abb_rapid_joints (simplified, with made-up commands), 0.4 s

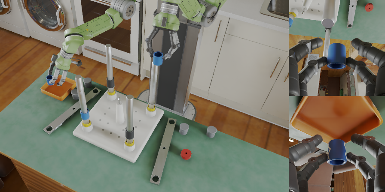R joints 16 -9 28 74 142 79 100, 523 -390 79, 35 -36 -87, 71 71 0, 45, tips 18 -31 146, 18 31 147, -18 23 147, -18 -24 147. L joints -19 -32 80 92 108 146 49, 475 123 398, 50 7 -86, -13 99 0, 46, tips 19 31 147, 18 -31 147, -18 -23 147, -18 23 146. Torso joints 847. Base. Camera 1264 419 1081, -62 -27 -74, -44 90 4
T_ROB_R: MoveAbsJ [16.1,-9.4,28.1,73.8,142.2,78.5,99.6], v10, fine, tool0;
T_ROB_R: g_MoveTo 45.3;
T_ROB_R: Set_thumb [18.5,-30.5,146.5];
T_ROB_R: Set_index [18.4,30.8,146.8];
T_ROB_R: Set_middle [-18.4,23.3,147.4];
T_ROB_R: Set_ring [-18.4,-23.6,146.8];
T_ROB_L: MoveAbsJ [-18.9,-32.4,80.0,92.5,107.5,145.7,49.3], v10, fine, tool0;
T_ROB_L: g_MoveTo 45.9;
T_ROB_L: Set_thumb [18.8,31.1,147.1];
T_ROB_L: Set_index [18.4,-30.8,146.7];
T_ROB_L: Set_middle [-18.4,-23.4,147.0];
T_ROB_L: Set_ring [-18.4,23.1,146.4];
Set_torso [847.5];
Set_base [0.0,0.0,0.0];

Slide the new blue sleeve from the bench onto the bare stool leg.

T_ROB_R: MoveAbsJ [16.0,-9.1,28.0,73.5,142.2,78.5,99.7], v10, fine, tool0;
T_ROB_R: g_MoveTo 45.7;
T_ROB_R: Set_thumb [18.5,-30.4,146.5];
T_ROB_R: Set_index [18.4,30.3,146.6];
T_ROB_R: Set_middle [-18.4,16.2,145.8];
T_ROB_R: Set_ring [-18.4,-16.5,145.0];
T_ROB_L: MoveAbsJ [-22.3,-38.3,77.8,100.6,109.7,145.4,46.9], v150, fine, tool0;
T_ROB_L: g_MoveTo 46.1;
T_ROB_L: Set_thumb [18.8,30.4,146.8];
T_ROB_L: Set_index [18.4,-30.6,146.8];
T_ROB_L: Set_middle [-18.4,-16.8,145.2];
T_ROB_L: Set_ring [-18.4,16.9,145.2];
Set_base [-0.1,0.0,0.0];
